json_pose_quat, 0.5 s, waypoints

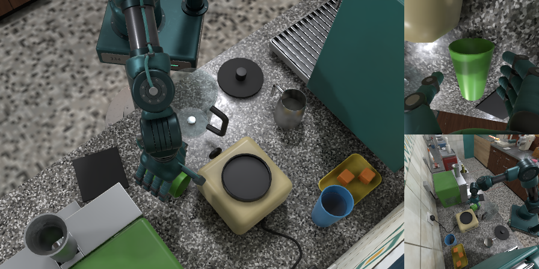R 575 186 62, -5 -1 -100, 88 -48 -4, 93, tips 0 -57 145, 35 54 147, 12 54 147, -12 55 147, -35 54 147. Camera 965 300 1134, -42 -4 -91, -12 99 2
{"arm": {"position": [0.575, 0.186, 0.062], "rotation": [0.008, -0.860, -0.511, 0.022], "gripper": 0.093, "thumb": [0.000, -0.057, 0.145], "index": [0.035, 0.054, 0.147], "middle": [0.012, 0.054, 0.147], "ring": [-0.012, 0.055, 0.147], "little": [-0.035, 0.054, 0.147]}}

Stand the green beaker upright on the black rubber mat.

{"arm": {"position": [0.575, 0.186, 0.039], "rotation": [0.008, -0.859, -0.511, 0.020], "gripper": 0.089, "thumb": [0.000, -0.053, 0.145], "index": [0.035, 0.052, 0.146], "middle": [0.012, 0.052, 0.147], "ring": [-0.012, 0.051, 0.147], "little": [-0.035, 0.052, 0.147]}}
